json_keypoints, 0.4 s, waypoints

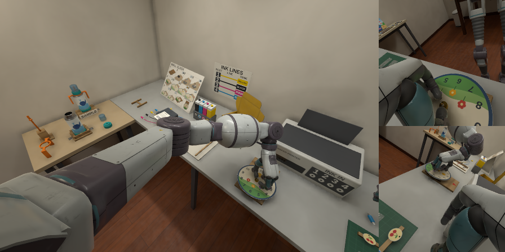R 654 -558 137, -11 4 -99, 18 98 2, 27, tips 22 25 153, 22 90 155, 9 54 93. L 628 -125 39, -7 12 -99, 82 57 1, 8, tips 25 -38 133, 26 -78 135, 9 -54 92. Base. Camera 151 33 718, 69 29 -66, 39 -92 0
{"right": {"points": [667.9, -562.5, 256.1, 650.3, -581.1, 136.6, 658.5, -535.0, 137.3], "thumb": [21.6, 25.0, 153.4], "index": [21.8, 90.4, 154.8], "middle": [9.0, 54.0, 92.7]}, "left": {"points": [635.6, -139.5, 157.9, 639.0, -117.7, 39.2, 616.2, -133.3, 38.9], "thumb": [24.6, -38.1, 133.5], "index": [26.2, -78.2, 135.1], "middle": [9.0, -54.0, 92.5]}, "base": [0.0, 0.0, 0.000]}

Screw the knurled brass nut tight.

{"right": {"points": [667.4, -562.2, 256.2, 649.7, -581.0, 136.7, 658.0, -534.7, 137.4], "thumb": [21.7, 24.9, 153.4], "index": [21.7, 90.2, 154.8], "middle": [8.9, 54.0, 92.8]}, "left": {"points": [645.3, -124.3, 157.8, 631.4, -109.0, 38.8, 628.0, -136.3, 38.9], "thumb": [24.6, -38.2, 133.5], "index": [26.0, -78.2, 135.0], "middle": [9.0, -54.2, 92.1]}, "base": [-0.1, -0.1, 0.000]}
